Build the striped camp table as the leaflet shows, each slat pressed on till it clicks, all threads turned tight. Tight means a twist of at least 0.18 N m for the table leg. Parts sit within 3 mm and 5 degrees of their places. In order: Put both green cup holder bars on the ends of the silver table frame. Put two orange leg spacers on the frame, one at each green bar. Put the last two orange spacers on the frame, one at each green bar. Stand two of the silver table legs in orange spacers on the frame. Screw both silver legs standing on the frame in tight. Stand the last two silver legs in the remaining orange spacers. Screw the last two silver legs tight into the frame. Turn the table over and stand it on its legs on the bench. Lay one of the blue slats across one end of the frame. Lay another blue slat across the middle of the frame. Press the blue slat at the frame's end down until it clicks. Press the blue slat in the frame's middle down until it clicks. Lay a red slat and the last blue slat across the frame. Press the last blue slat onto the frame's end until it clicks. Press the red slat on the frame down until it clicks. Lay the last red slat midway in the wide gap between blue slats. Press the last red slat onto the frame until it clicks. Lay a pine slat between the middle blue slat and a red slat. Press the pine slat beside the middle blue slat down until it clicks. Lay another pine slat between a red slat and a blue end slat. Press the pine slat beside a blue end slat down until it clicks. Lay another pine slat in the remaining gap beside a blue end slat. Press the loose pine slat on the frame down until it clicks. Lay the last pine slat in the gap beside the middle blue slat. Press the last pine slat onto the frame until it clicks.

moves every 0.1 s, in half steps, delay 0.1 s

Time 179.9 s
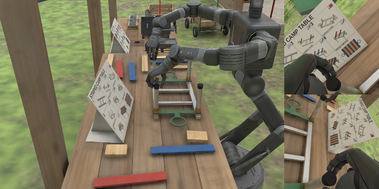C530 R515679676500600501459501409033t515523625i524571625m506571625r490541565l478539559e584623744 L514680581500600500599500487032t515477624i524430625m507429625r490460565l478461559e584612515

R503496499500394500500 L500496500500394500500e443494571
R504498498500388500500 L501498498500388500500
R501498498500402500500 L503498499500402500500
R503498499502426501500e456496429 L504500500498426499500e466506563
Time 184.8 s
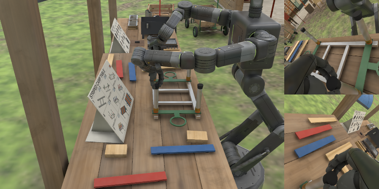C530 R515679675500600500452500588021t515529624i524565625m505566625r490543556l478542551e566616720 L514679580501600501431501428021t515471624i524434625m506435625r490458556l478458551e566627541

R503496502500472500500t500499500i500501500m500501500 L504496500500474500500i500499500m500499500
R503496502500456500500t499499500i500501500m500502500 L504496500500458500500t501501500i500498500m500499500e520496456
R503496502500428500500t499499499i500502499m500502499 L504496500499428502500t501500500i500497500m500498500
R503496502500404500500t499498500i500502500m500503500 L504498500499402502500t501501500i500497500m500497500
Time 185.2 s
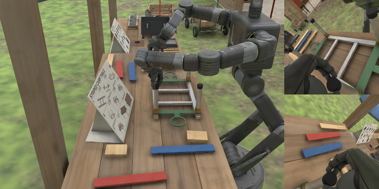C530 R515680675500600500430500572026t515526625i524567625m505568625r490543556l478542551e569615724 L514679581500600500452500412027t514474624i524432625m506433625r490458556l478458551e568627535

R503496502500392500500t499497500i500503500e556494578 L504498500500392500500t501502500m500497500e562486411
R502498504500394500500i500502500m500501500 L503498502500394500500
R501498503498404499500t500497500i500501500r500498502l500499501e550498554 L502498501500404500500t500502500r500502502l500501501e550466445
R499500502498416499500t500499500r500499504l500499503e537492535 L500500500502416501500r500502506l501502505
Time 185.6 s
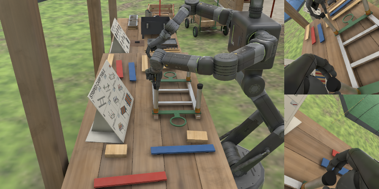C530 R515679676500600501400500503031t514524624i524570625m505570625r490543556l478542551e580615739 L514679580501600499527499404031t515476624i524430625m506430626r490458556l478458551e581624517

R500500500498424499500m501501500r500497505l501497504 L500498500502424501500l500501504
R500498500497428501500t501500500r500499506l501499505 L502498501500428500500l500501503
R502500501497432501500i499501500 L504498500500432500500i500499500r500500502l500500502e507458500
R501498503499432502500r500500504l500500503 L504498500500432500500r500500502e501478503
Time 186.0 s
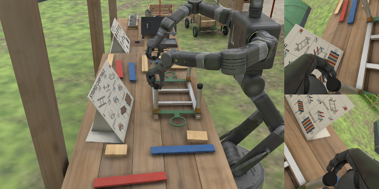C530 R515679675501600500414501449033t515523624i524570625m506571625r490540562l479539556e586614745 L514680580501600500574499433032t515477624i524430625m506430626r490460562l478460555e586616512

R501496503500432500500 L502498501500432500500r500500502l501500502
R501496498500428500500r500500502l500500502e486542492 L500498500500428500500r500500502e492498507
R502498497500426500500e479558484 L498496499499426502500r500500502l500500502
R504500500500420500500r500500501 L500496500499420502500r500500502l500500502
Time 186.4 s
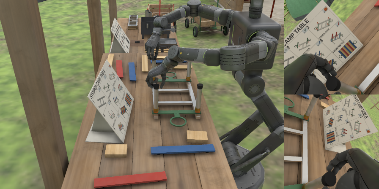C530 R515679676501600501450501413033t515523624i523571625m506571625r490540565l478539559e585620745 L514680580501600500598499478033t515477624i524429625m506430626r490460564l479460558e586612513

R502498501499406502500 L499496502500406500500
R503502499500396500500 L502504501500398500500
R501498498500390500500 L500498500500390500500
R501496498500398500500e438500411 L503498499500398500500e448502579
